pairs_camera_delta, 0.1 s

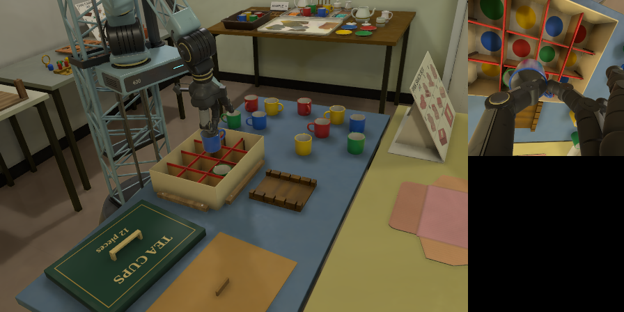R -67 -95 1278, 13 74 66, 28 -66 69, 0, tips 0 -11 175, 30 101 174, 0 9 177, -30 102 174. Base. Camera 767, -8 -85 -52

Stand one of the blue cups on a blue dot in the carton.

position x=-35 y=+25 z=-32 rotation rx=+0.6 ry=+6.6 rz=+4.3 thumb thumb_x=+0 thumb_y=+21 thumb_z=-11 index index_x=+0 index_y=-1 index_z=+1 middle middle_x=+0 middle_y=-34 middle_z=-20 ring ring_x=+0 ring_y=+6 ring_z=-4 | base forward=+0 left=+0 turn_left=+0.0
